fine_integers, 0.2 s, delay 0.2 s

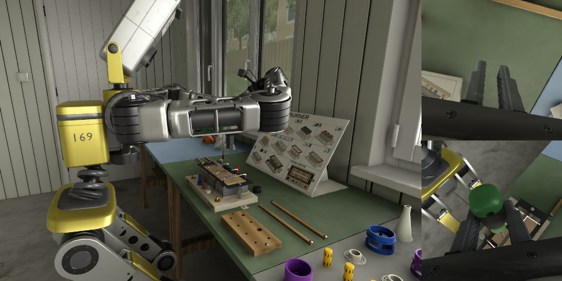R 372 -13 283, -64 50 -59, 62 78 -1, 33. L 543 269 83, 0 -1 -100, -3 100 -1, 17. Base. Camera -6 -779 398, 38 89 -23, 92 -39 -1
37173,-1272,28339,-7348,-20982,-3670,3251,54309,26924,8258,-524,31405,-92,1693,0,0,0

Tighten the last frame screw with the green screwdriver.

37470,-11009,26730,-4680,-21601,-2352,22,54306,26918,8211,-524,31404,-84,1693,-5,-3,-2
